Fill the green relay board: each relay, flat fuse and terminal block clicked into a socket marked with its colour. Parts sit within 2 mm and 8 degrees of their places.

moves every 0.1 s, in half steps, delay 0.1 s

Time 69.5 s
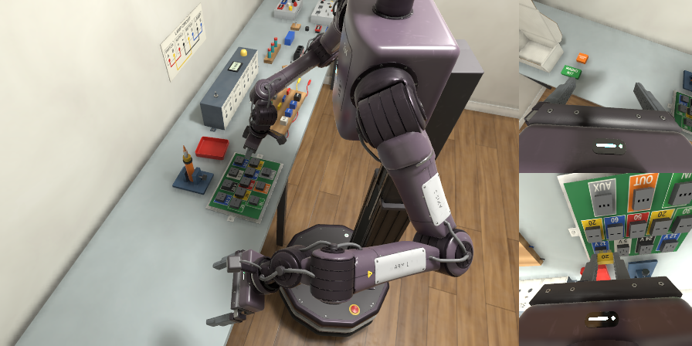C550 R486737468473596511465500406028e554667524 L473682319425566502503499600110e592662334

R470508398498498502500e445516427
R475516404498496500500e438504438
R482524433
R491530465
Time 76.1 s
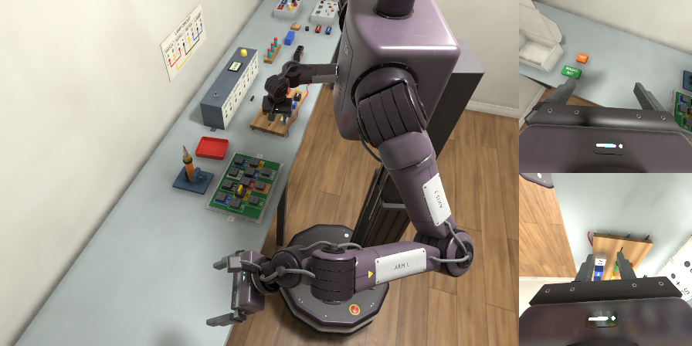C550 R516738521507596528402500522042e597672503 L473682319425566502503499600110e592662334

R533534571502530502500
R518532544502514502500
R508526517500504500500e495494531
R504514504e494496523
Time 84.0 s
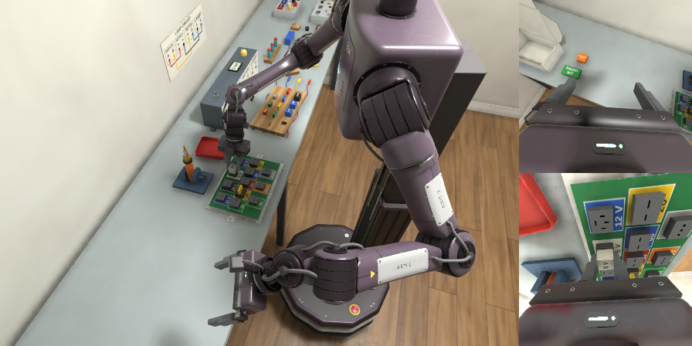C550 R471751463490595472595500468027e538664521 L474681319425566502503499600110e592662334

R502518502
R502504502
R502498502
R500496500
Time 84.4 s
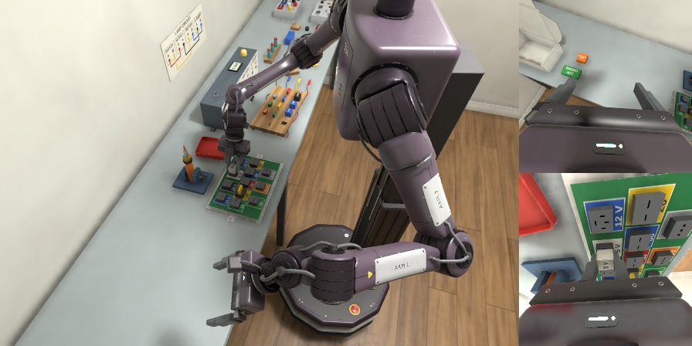C550 R471751463490595472595500468027e539664521 L473682319425566502503499600110e592662334

hold
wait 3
R500498500500500500511
R500500502
hold
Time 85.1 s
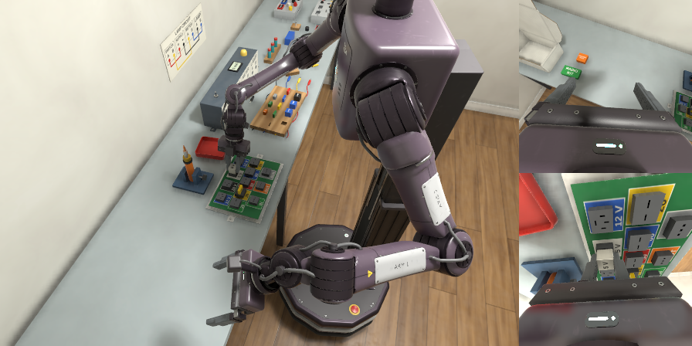C550 R471751463490596472595500468027e539664521 L473682319425566502503499600110e592662334

hold
hold
hold
R504498500
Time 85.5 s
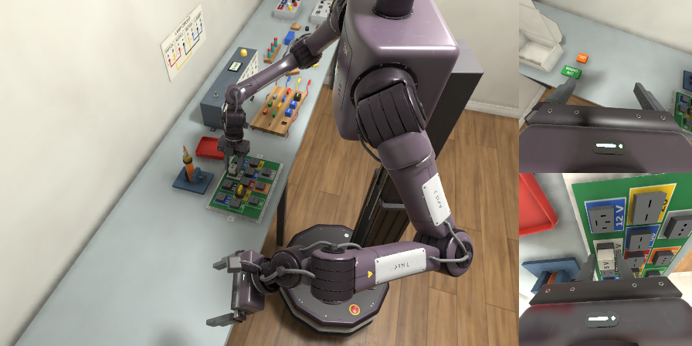C550 R470751463490596472595500468038e538664521 L473682319425566502503499600110e592662334

R504494500
R504478502
R505458508500502500505
R515446529500512500500
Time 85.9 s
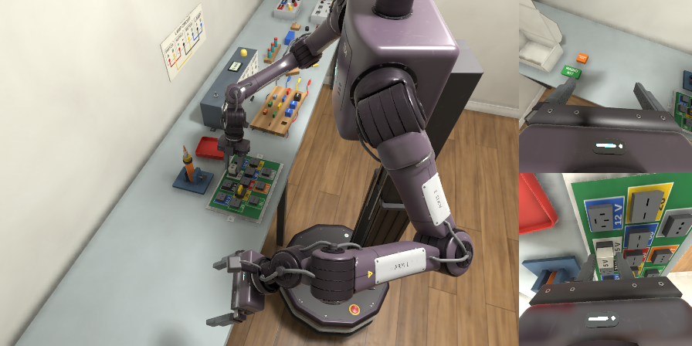C550 R470749463490596472595500468038e539664522 L473682319425566502503499600110e592662334

R529444555500522500500
R540460581500538500500
R545480592498554500500
R548492598498560500500
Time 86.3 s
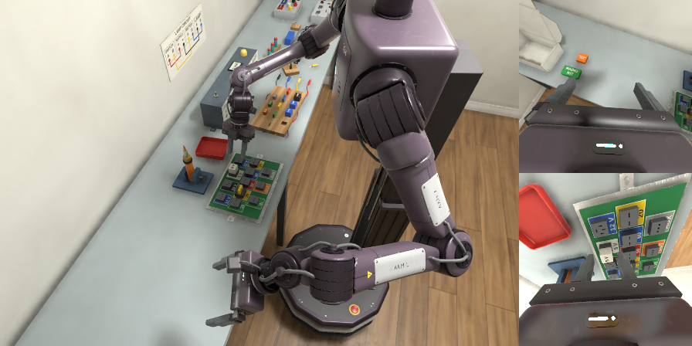C550 R476738474485596475587500451043e548659533 L473682319425566503503499600110e592662334

R548496598500562500500
R548498598500562500500
R548500598500560500500
R550500598500560500500
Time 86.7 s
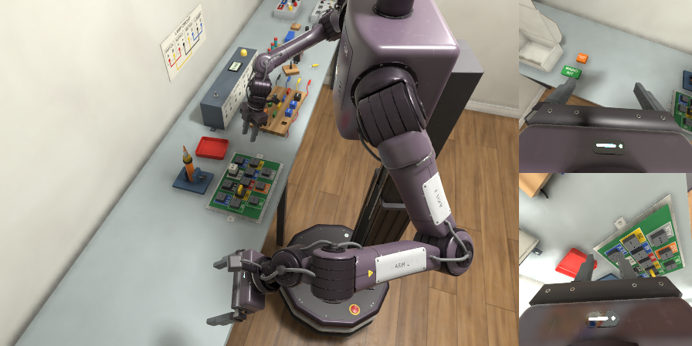C550 R486737496475596484555500417043e566650545 L473681319425566502503499600110e592662334

R550500598500560500500
R550500600500560500500e528420536
R552502598500560502500
R552504598500560502500
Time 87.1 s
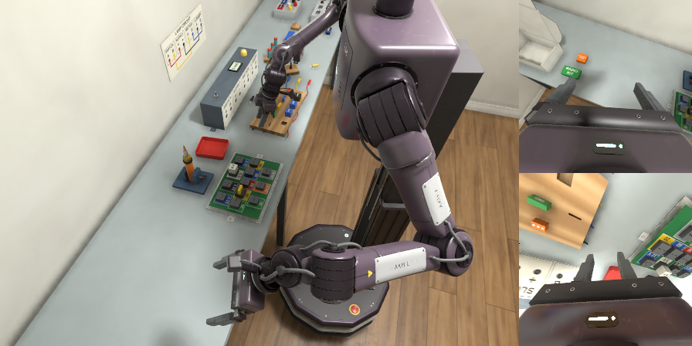C550 R497737518471596496512500401043e576633553 L473681319425566502503499600110e592662334

R549510596500558500500
R547522588500550500500
R541532572500538500500
R527532546502520500500
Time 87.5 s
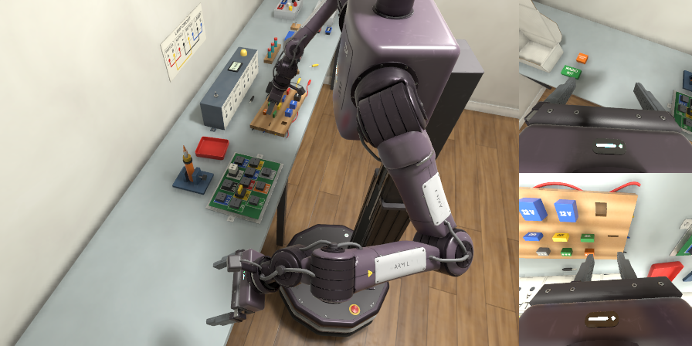C550 R508740539471595509469499405043e575619557 L473682319425566502503499600110e592662334

R514526517500506500500
R504514502
hold
hold
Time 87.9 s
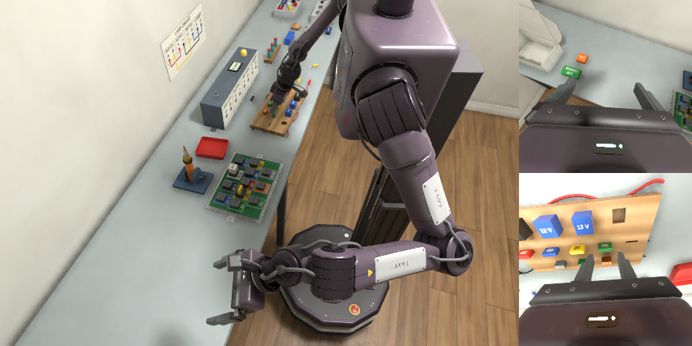C550 R512746545472595511460499408043e578622556 L473681320425566502503500600110e592662334

hold
hold
hold
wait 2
R502508500502500500500
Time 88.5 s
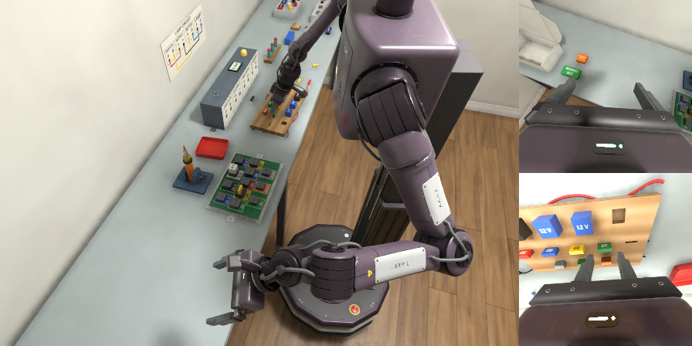C550 R512746545472595511461500408043e578622556 L473681320425566502503500600110e592662334

R504520500
R504528500
R502530500
R502524498
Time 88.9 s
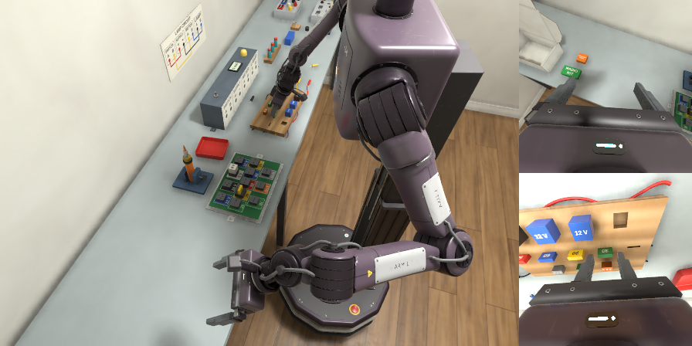C550 R512751545473595512461500408043e580628554 L473681320425566502503499600110e592662334

R502514500
hold
R502500498
R502498498500500500474
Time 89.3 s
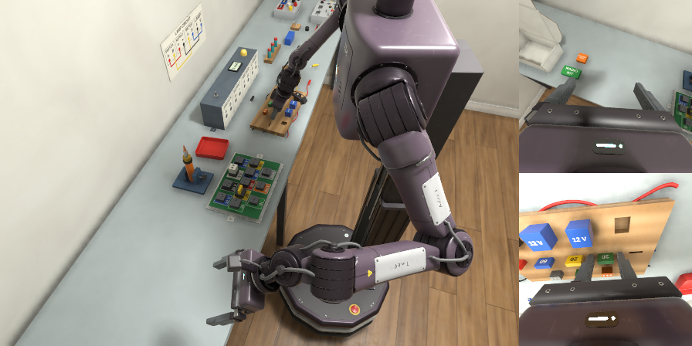C550 R512754545473595512461500408043e582632553 L473682320425566502503499600110e592662334

R502498500
hold
hold
hold
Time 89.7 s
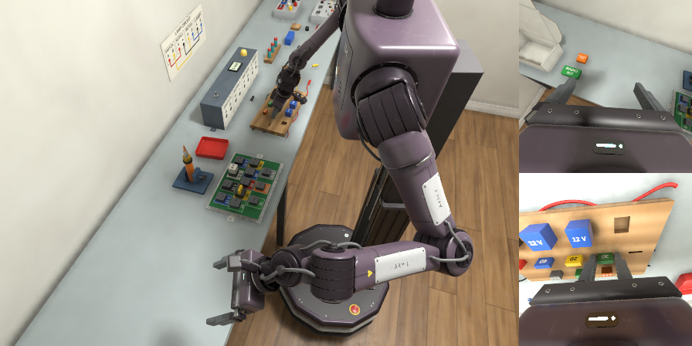C550 R512754545473595512461500408029e582632553 L473681320425566502503500600110e592662334

hold
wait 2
R502480500
R500460496
R494440476
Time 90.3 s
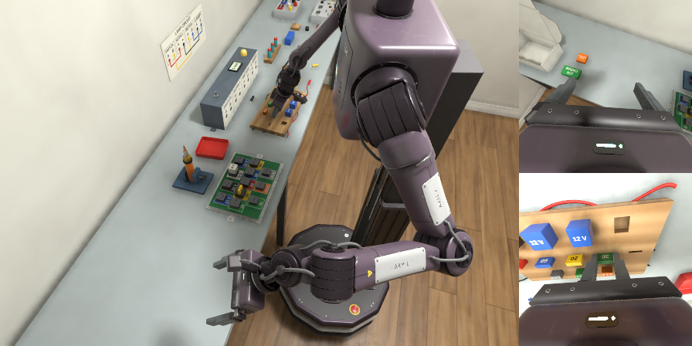C550 R512752545473595512461500408028e581630554 L473681320425566502503499600110e592662334

R487430453
R479442430
R475462412500498500500
R472478402
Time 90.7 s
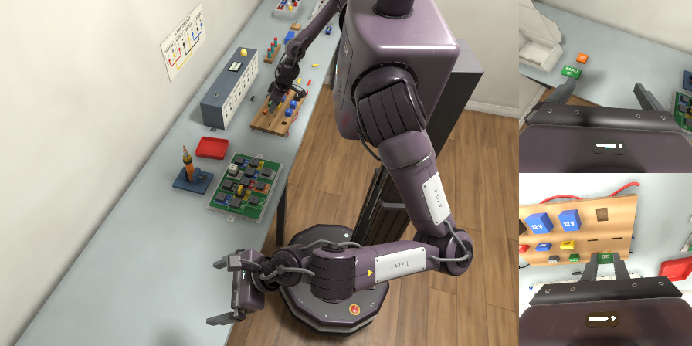C550 R509739535473595512461501408028e577621557 L473682320425566502503500600110e592662334

R470490402
R470496400500498500500
R470498398
R468500399500498500500
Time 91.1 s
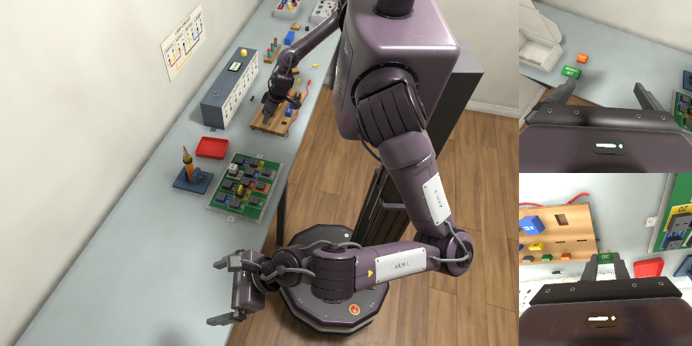C550 R502736514473595512462501408028e580641549 L473681319425566502503499600110e592662334

R468500399500496500500e470580443
R470500400e466570441
R472500402e466564435
R472498400498498500500e461558433
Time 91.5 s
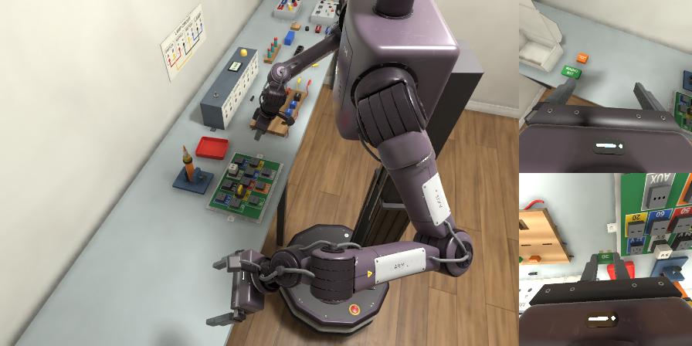C550 R494736491472595512464501407028e574659536 L473682319425566502503500600110e592662334

R470498400
R470500402500498500500
R470500400
R472498402500498502500
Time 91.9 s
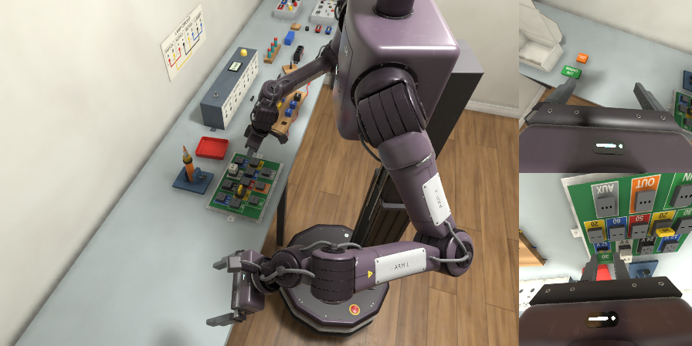C550 R487736468473596511465501406028e564671521 L473682319425566502503499600110e592662334

R472498402
R470502402498498500500
R471506404
R473516408500498500500
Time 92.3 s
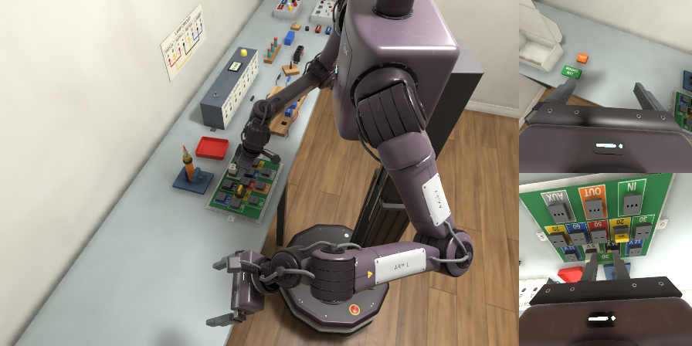C550 R480737446472595511466501406028e551675507 L473682319425566502503499600110e592662334

R476526416
R485532445
R494534476e468490485
R502526496
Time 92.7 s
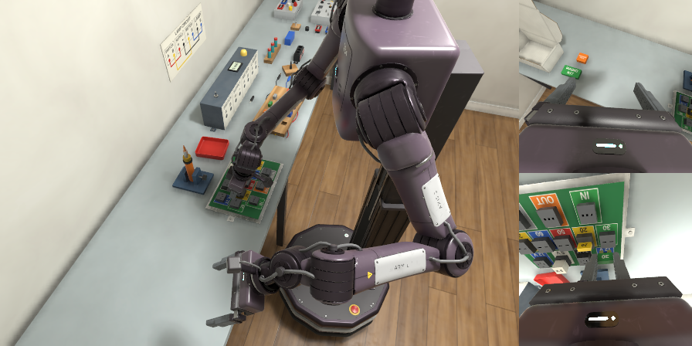C550 R474742428472595512467502406028e539675494 L473682319425566502503499600110e592662334

R502516502498498500500
R502508502
hold
hold
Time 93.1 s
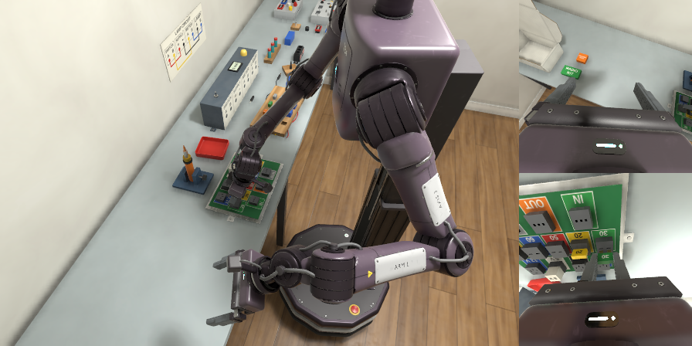C550 R474747427472595510468501405028e537673494 L473682319425566502503499600110e593662334

hold
hold
hold
R504498504
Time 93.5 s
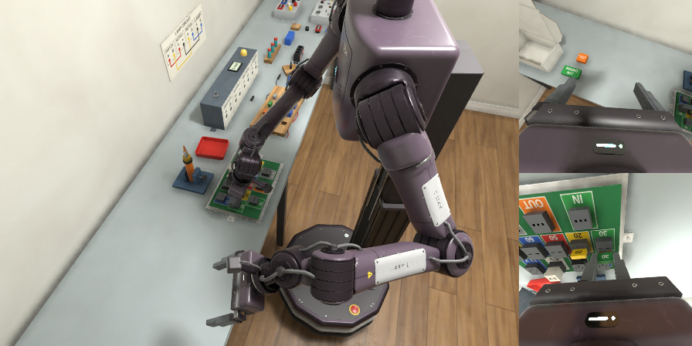C550 R473747427472595510468501405028e537673494 L473682319425566502503499600110e592662334

R505498506
R502500504
hold
hold
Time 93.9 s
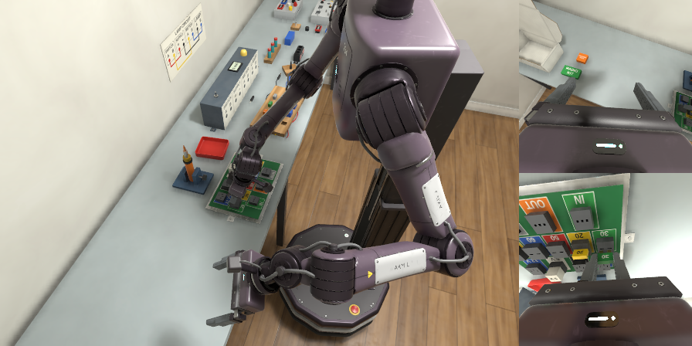C550 R474747428472595510468501405028e537674494 L473682319425566502503499600110e592662334

R502498502
R502500502
R502502502
R502504502
R502506500
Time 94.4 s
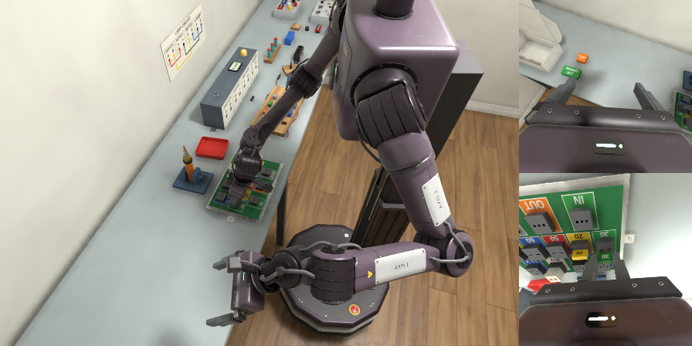C550 R474747428472595510468501405028e537674494 L473682319425566502503499600110e592662334

R500512500
R500518502
R502526502
R502532502
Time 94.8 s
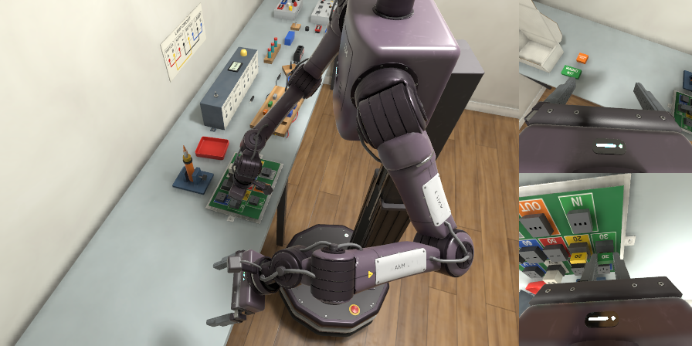C550 R474750428472595511468501405028e536673494 L473682319425566502503499600110e592662334

R502532502
hold
R502518502
R502506502
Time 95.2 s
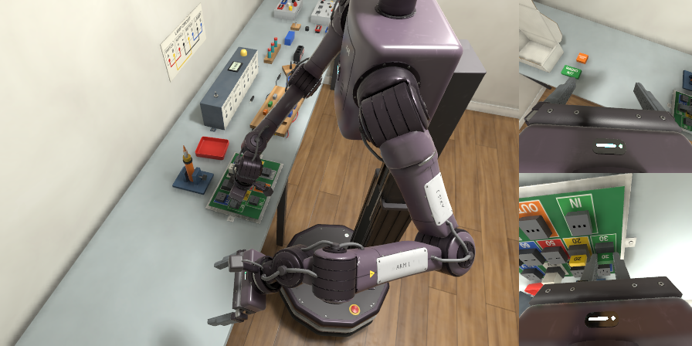C550 R474751428471595511467501405028e535673493 L473681319425566502503499600110e592662334

R502500502
R502496502
R502494502
hold
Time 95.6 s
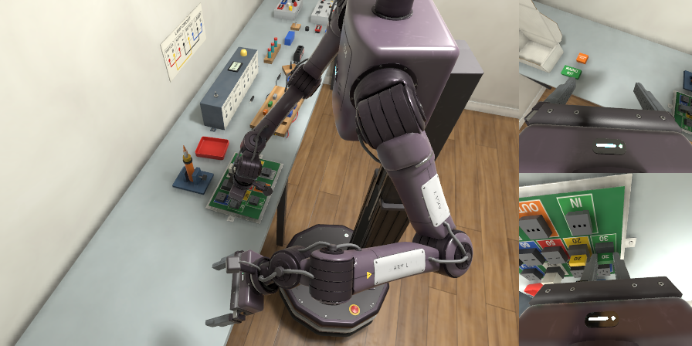C550 R474751428472595510468501405028e536673494 L473682319425566502503499600110e592662334

hold
hold
R502496502500500500511
R502498502
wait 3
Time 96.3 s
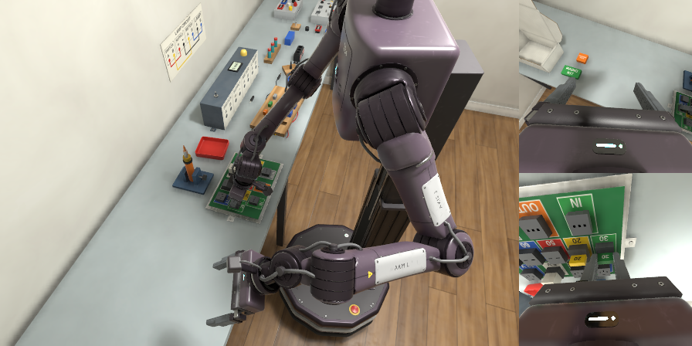C550 R474751428472595510468501405028e536673494 L473682319425566502503499600110e593662334

hold
hold
R502494502
R502478502
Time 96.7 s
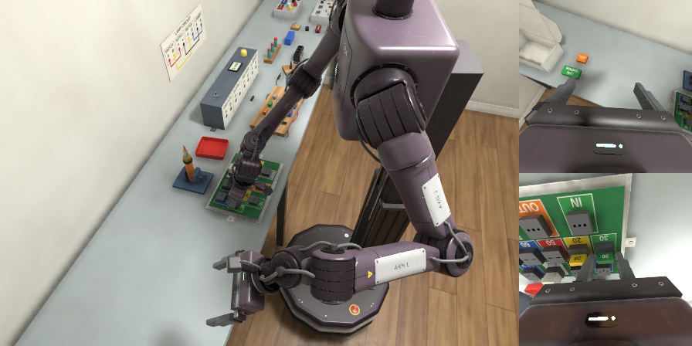C550 R474751428472595510468501405039e536673494 L473682319425566502503499600110e592662334

R505460508500502502503
R515446531500506500500
R526442560500512500500
R538460585500524500500
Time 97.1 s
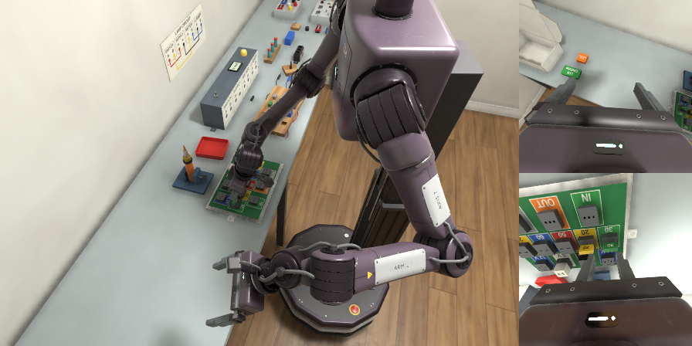C550 R476741432472595511464500407039e540675496 L473682319425566503503499600110e592662334

R544480600500536500500
R546492606500542500500
R546498606500544500500
R548500606502546500500
